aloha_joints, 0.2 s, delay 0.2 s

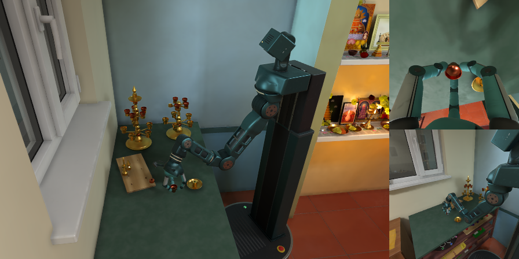R joints 8 28 104 18 -95 159, 549 -33 66, 0 0 -100, -94 -34 0, 29, tips 0 -23 152, 19 11 152, -21 12 152. Torso joints 560. Base. Camera 948 925 1019, -40 -76 -51, -89 45 3
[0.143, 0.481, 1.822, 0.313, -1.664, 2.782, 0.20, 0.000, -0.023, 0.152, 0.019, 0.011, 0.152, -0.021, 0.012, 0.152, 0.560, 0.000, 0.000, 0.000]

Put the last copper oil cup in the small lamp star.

[0.330, 0.582, 1.818, 0.302, -1.757, 2.824, 0.10, 0.000, -0.015, 0.149, 0.008, 0.005, 0.147, -0.011, 0.007, 0.147, 0.560, 0.000, 0.000, 0.000]
